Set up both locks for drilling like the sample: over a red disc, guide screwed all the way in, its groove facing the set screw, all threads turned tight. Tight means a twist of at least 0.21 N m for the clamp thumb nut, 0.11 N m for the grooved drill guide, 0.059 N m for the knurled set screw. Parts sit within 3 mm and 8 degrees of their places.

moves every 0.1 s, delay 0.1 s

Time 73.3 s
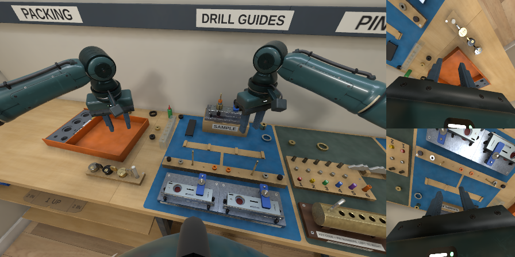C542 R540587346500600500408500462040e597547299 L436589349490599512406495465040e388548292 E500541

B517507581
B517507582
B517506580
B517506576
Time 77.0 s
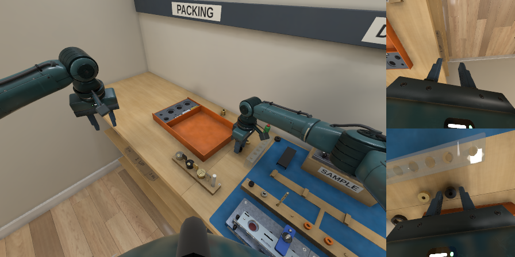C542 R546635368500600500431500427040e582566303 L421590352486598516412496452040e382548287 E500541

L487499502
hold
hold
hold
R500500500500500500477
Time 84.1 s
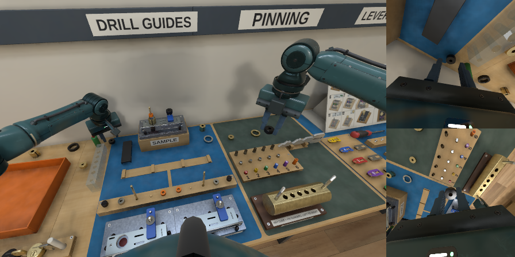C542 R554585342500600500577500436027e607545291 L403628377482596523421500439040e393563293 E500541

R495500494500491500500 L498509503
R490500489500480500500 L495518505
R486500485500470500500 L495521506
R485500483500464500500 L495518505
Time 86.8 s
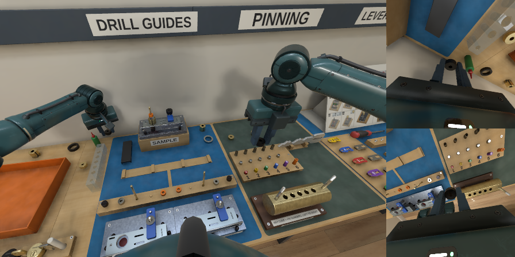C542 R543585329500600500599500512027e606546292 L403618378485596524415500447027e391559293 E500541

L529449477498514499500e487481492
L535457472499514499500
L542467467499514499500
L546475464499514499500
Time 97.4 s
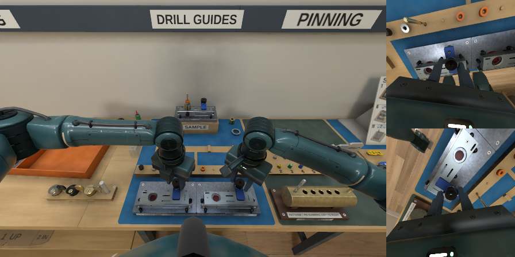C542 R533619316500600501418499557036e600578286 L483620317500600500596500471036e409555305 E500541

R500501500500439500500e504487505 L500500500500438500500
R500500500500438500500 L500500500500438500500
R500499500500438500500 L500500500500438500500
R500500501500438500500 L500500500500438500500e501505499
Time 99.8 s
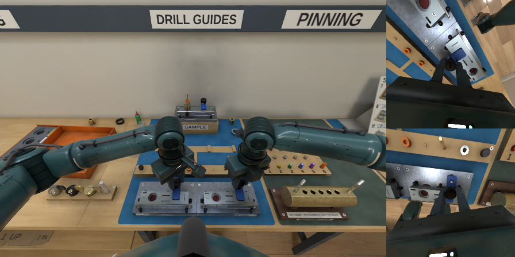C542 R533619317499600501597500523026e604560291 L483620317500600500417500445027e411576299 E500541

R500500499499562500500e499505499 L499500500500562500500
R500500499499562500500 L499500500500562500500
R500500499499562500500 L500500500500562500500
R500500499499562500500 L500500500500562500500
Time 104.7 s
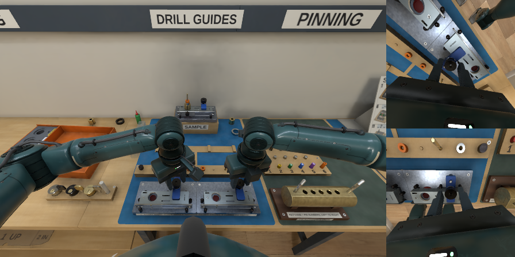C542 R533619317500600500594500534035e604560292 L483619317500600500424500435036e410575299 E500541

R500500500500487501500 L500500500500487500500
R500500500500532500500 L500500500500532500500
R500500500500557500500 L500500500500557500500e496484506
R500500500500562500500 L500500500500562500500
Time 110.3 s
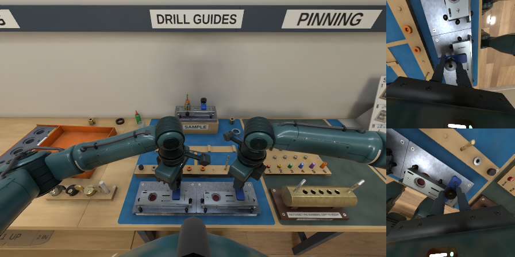C542 R533619317500600501574500568027e604559292 L483620317500600500455500410027e411577298 E500541

R500500499500562500500e500506498 L500500500501562499500
R500500499500562500500 L500500500500563500500
R500500499500562500500 L500500500500563500500
R500500499500562500500 L500500500500562500500e498485505
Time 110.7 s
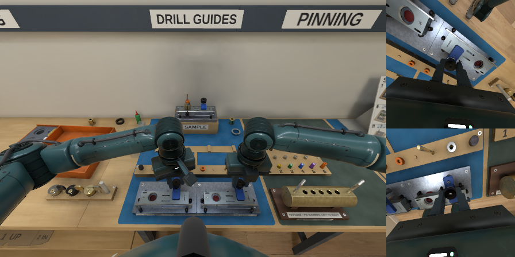C542 R533619317500600501600500490026e604561291 L483620317500600500403500475027e410572300 E500541

R500500499500562500500 L500500500500562500500
R500500499500562501500e500505498 L500500500500562500500
R500500499500562501500 L500500500500561500500
R500500499500562500500 L500500500500561500500
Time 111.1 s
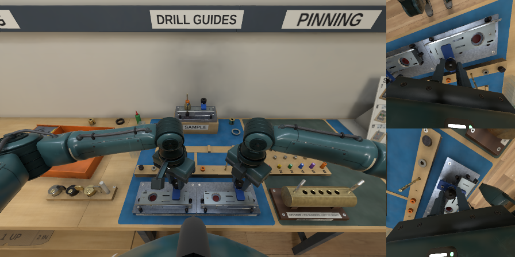C542 R533619317500600501554501416026e603564290 L483620317500600500420500560027e409567302 E500541

R500500499499562500500 L500500500500562500500
R500500499499561500500 L500500500500562500500e499488503
R500500499499562500500 L500501500500563500500
R500500499499562500500 L500501500500562500500
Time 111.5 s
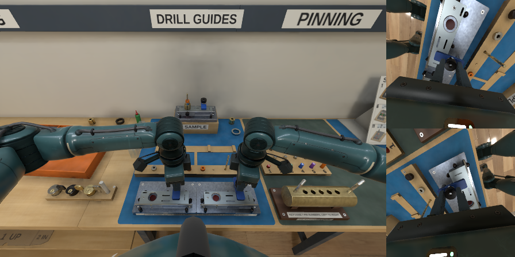C542 R533619317500600501469501405026e603568289 L483620317500600500496500600027e409563303 E500541

R500500499499562500500 L499501500500562500500
R500500499499562500500e499508497 L499501500500562500500
R500500499499561500500 L500501500500561500500
R500500499499562500500 L500501500500562500500e501489503
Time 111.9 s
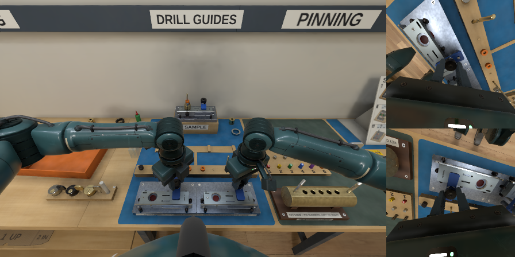C542 R533620317500600501407500464026e602572288 L483620317500600500575500566027e409559304 E500541

R500500499500562501500 L500501500500562500500
R499500499500562500500 L500501500500562500500
R499500499499562500500e497510497 L500501500500563500500
R499500499499561501500 L500501500500562500500
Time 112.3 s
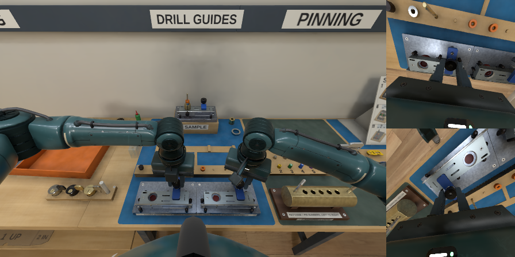C542 R533619317500600501414499550026e601576286 L483620317500600500599500483027e409555305 E500541

R499500499499558501500 L500501500500558500500
R500500499500538500500 L500501500500538500500
R500500499500515500500
hold
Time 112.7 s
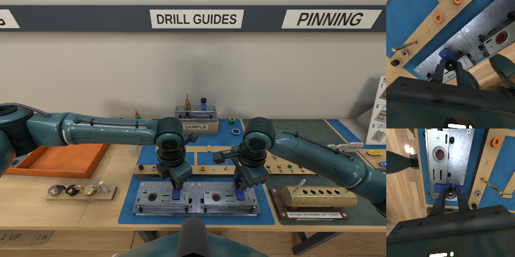C542 R533619317499600501472499596026e600580285 L483620317500600500560500420027e409553305 E500541

L500501500500500500500
hold
R499500499500495500510 L500501500500496500510
R499500499500475500509 L500500500500475500509
R500500500500453500500 L500500500500452500500e499504499
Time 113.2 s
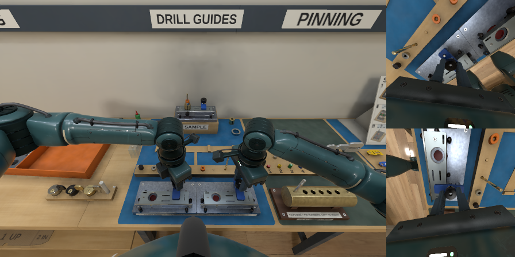C542 R533619317499600501472499596030e600580285 L483620317500600500559500419030e410553305 E500541

R500500500500442500500 L500500500500441500500
R500500500500440500500 L500500500500439500500
R500500500500440500500 L500500500500439500500
R500500500500440500500e504487504 L500500500500439500500e499505499
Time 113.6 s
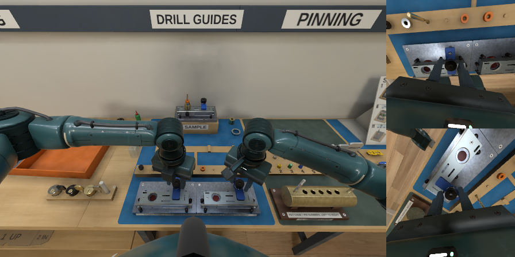C542 R533620316499600501414499551035e601577286 L483620317500600500598500482036e409556305 E500541

R500500500500440500500 L500500500500439500500
R500500501500440500500 L500499500500439500500
R500500500500440500500 L500500500500439500500
R500500500500440500500 L500500500500439500500
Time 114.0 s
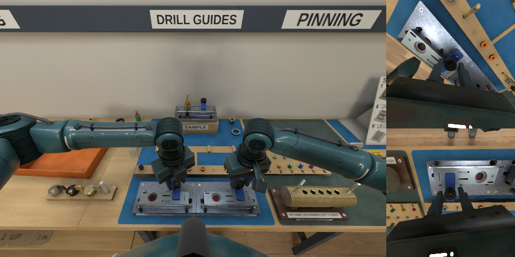C542 R533620317500600500405500468035e602572288 L483620317500600500577500564036e409559304 E500541

R500500500500440500500 L500500500500438500500e500508498
R500500500500440500500 L500500500500438500500
R500500500500440500500 L500500500500439500500
R500500500500439501500 L500500500500439500500
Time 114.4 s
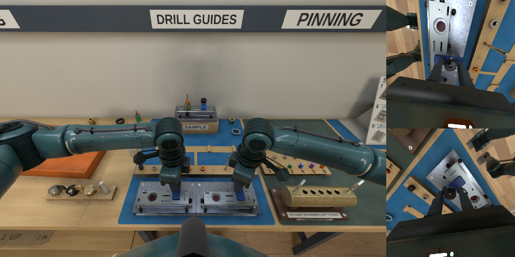C542 R533620317500600500462500407035e603569289 L482620317500600500499500600036e409563303 E500541

R501500500500440501500e502489503 L500500500500440500500e501509497
R500500500500440500500 L500500500500439500500
R500499500501440500500 L500500500500439500500
R500499500501440500500 L500501499500439500500e501509497
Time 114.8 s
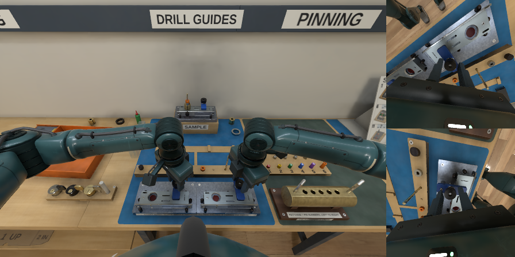C542 R533620316500600500547500412035e603564290 L482620317500600501422500563036e409567302 E500541

R500500500500440500500 L500500500500439500500
R500500501500440500500 L500500500500438500500
R500500500500440500500 L500500500500438500500
R500500500500440500500 L501500500500439500500
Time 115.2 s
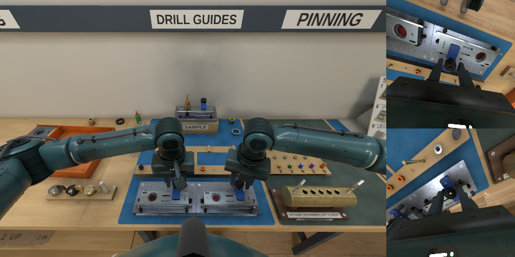C542 R533620317500600500598500478035e603562291 L482620317500600500402500480036e410572300 E500541

R500500500500439500500 L501500500500439499500e502511496
R500500500500447500481 L500500500500447500481
R500500500500487500500e500496501 L499500500500487500500
R500500500500532500500 L500500500500532500500
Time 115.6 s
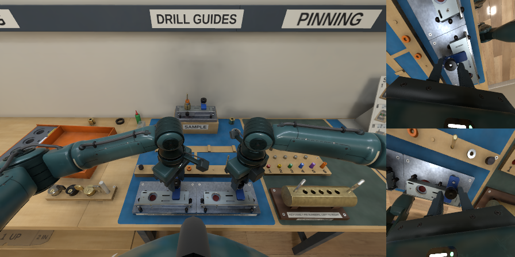C542 R533619317500600500582500557031e604559292 L483620317500600500450500414031e411576298 E500541

R499500499500555501500 L500501500500556500500
R499500499500559501500 L500501500500560500500
R500500499500560500500 L500501500500561500500
R500500499500560500500e501505498 L500501500500561500500
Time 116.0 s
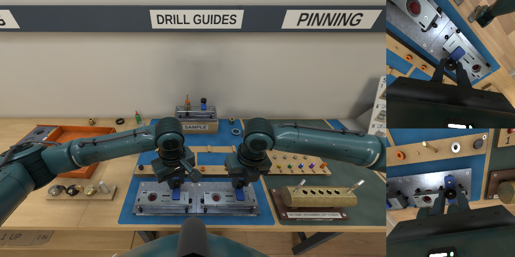C542 R533620317500600501600500500027e604561291 L483620317500600500409500459027e410573300 E500541

R500500499500560500500 L500501500500561500500
R500500499500560500500 L500501500500560500500e498485505
R500500499500560500500 L499501500500561500500
R500500499500560501500 L499501500500561500500
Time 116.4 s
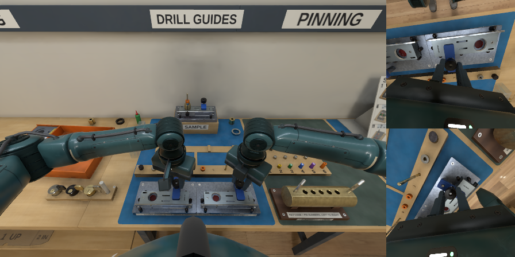C542 R533620317500600501566501425027e603564290 L483620317500600500410500543027e409568301 E500541

R500500499500560501500 L499501500500560500500
R500500499499560500500 L499501500500560500500
R500500499499559500500e499506498 L499501500500560500500
R500500499499559500500 L499501500500561500500
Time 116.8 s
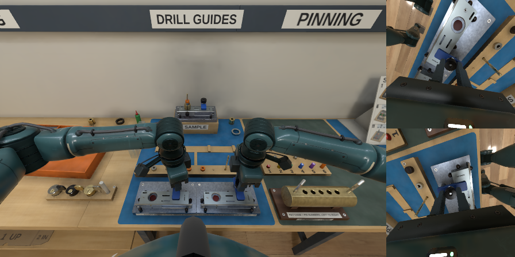C542 R533620317499600501485501401027e603568289 L483620317500600500476500597027e409564303 E500541

R500500499499560500500 L499501500500561500500
R500500499499560500500 L499501500500560500500
R500500499499560500500 L499501500500561500500e501489503
R500500499499559501500 L499501500500561500500
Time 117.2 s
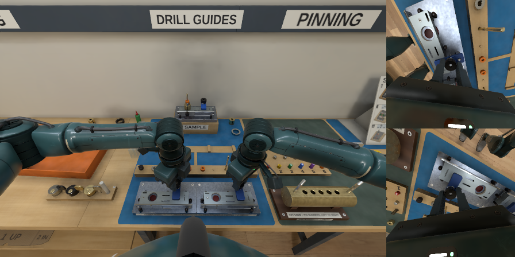C542 R533620317500600501416500446027e602571288 L483620317500600500558500581027e409560304 E500541

R500500499499559501500e498508497 L499501500500561500500
R499501499499560501500 L499501500500561500500
R499501499499560500500 L499501500500561500500
R499501499499560500500 L499501500500560500500
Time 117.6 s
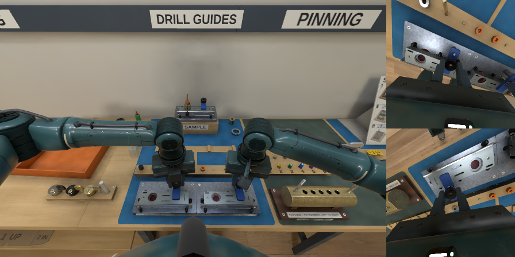C542 R533620317500600501404500528027e601575287 L483620317500600500600500507027e409556305 E500541

R499501499500560500500 L499501500500561500500
R500501500500556500500e498509496 L499501500500558500500e501491502
R501500500500536500500 L500501500500537500500
R501500500500516500500 L500500500500516500500
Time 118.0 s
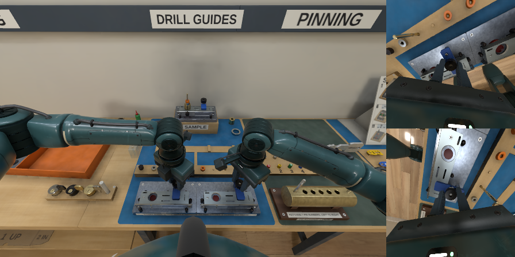C542 R533620317499600501456499590027e600579285 L483620317500600500572500430028e409553305 E500541

hold
hold
R500500499500500500510 L500500500501500500510
R500500499499500500509 L500500500501500500509
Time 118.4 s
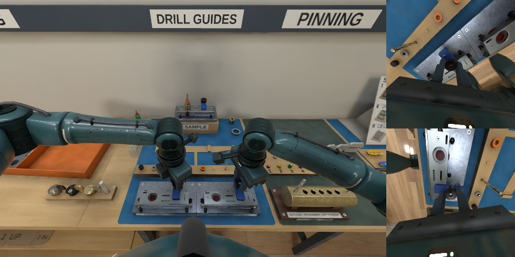C542 R533620317499600501468499595026e600580285 L483620317500600500562500421027e410553305 E500541

hold
R500500501
R500500501501497500500 L500500500500497500500
R500500500501479500500 L500500500500479500500
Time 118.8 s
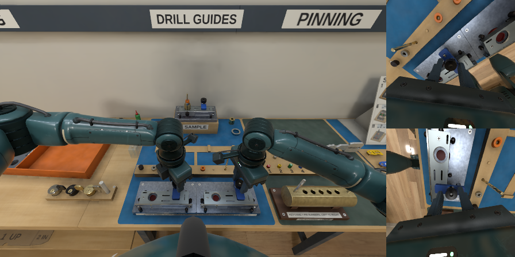C542 R533620316499600500468500595035e600580285 L483620317500600501562500421037e409553305 E500541

R500500500500459500500 L500500500500459500500
R500500500500449500500 L500499500500449500500
R500500500500448500500 L500499500500448500500
R500499500500447500500 L500500500500447500500e500505499
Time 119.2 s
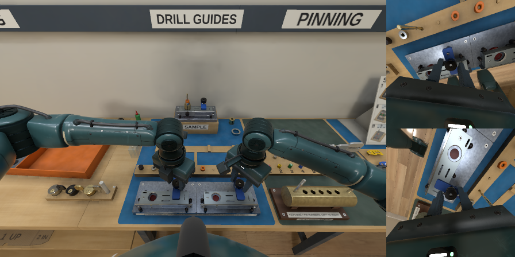C542 R533620317500600500428499569035e601577286 L483620317500600501591500459036e409555305 E500541

R500499500500450500500 L500500500500450500500
R500500500500467500500 L500500500500468500500
L500500500500488500500
hold
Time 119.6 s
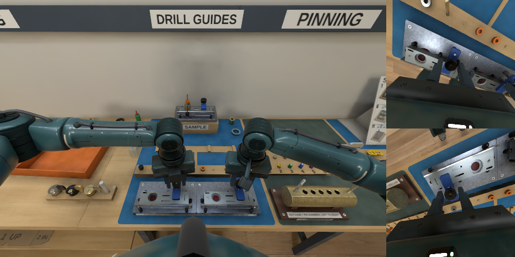C542 R533620316500600500401500512035e601574287 L482620317500600500597500522036e409557304 E500541

hold
R500500500500500500481 L500500500500500500481
hold
hold
